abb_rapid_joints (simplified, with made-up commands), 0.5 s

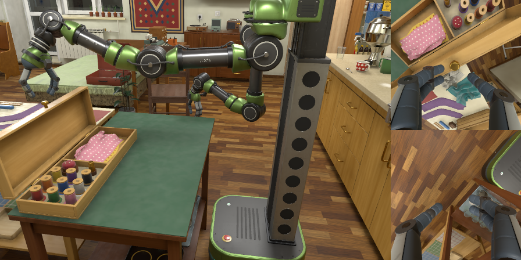R joints 26 -10 125 -14 -77 -159, 400 -405 709, 0 0 -100, -67 74 -1, 50, tips 0 -34 146, 12 32 147, -12 33 147. L joints 7 78 39 -29 -84 -136, 832 360 1056, 7 0 -100, 57 82 4, 43, tips 0 31 146, 12 -30 147, -12 -29 147. Torso joints 458. Base. Camera 172 1264 1371, 12 -90 -42, -99 -14 1
T_ROB_R: MoveAbsJ [26.0,-10.1,124.7,-14.3,-76.7,-159.5], v10, fine, tool0;
T_ROB_R: g_MoveTo 49.6;
T_ROB_R: Set_thumb [0.0,-34.2,145.8];
T_ROB_R: Set_index [11.5,32.5,146.7];
T_ROB_R: Set_middle [-11.5,32.6,146.6];
T_ROB_L: MoveAbsJ [6.7,78.0,38.6,-28.6,-84.3,-136.0], v10, fine, tool0;
T_ROB_L: g_MoveTo 43.4;
T_ROB_L: Set_thumb [0.0,30.9,146.1];
T_ROB_L: Set_index [11.5,-29.7,147.0];
T_ROB_L: Set_middle [-11.5,-29.5,146.9];
Set_torso [457.9];
Set_base [0.0,0.0,0.0];

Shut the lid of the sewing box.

T_ROB_R: g_MoveTo 50.0;
T_ROB_R: Set_thumb [0.0,-34.4,145.8];
T_ROB_R: Set_index [11.5,32.7,146.7];
T_ROB_R: Set_middle [-11.5,32.9,146.6];
T_ROB_L: MoveAbsJ [6.7,76.1,40.2,-28.5,-83.9,-135.9], v20, fine, tool0;
T_ROB_L: g_MoveTo 39.4;
T_ROB_L: Set_thumb [0.0,27.3,144.6];
T_ROB_L: Set_index [11.5,-27.2,146.5];
T_ROB_L: Set_middle [-11.5,-26.9,146.4];
Set_base [0.0,-0.1,0.0];
